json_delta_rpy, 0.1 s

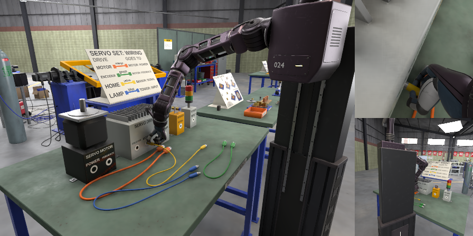R 352 -497 45, 65 -14 -75, -76 -20 -62, 4, tips 13 27 90, 15 49 93, 5 38 53, -9 36 47, -18 36 43. Base. Camera 808 360 471, -56 -78 -29, -81 59 -1

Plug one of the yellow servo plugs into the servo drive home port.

{"arm": {"position": {"x": -2.0, "y": 2.1, "z": -0.7}, "rotation": {"roll": -0.1, "pitch": -0.2, "yaw": 0.7}, "grip": 0.00}}
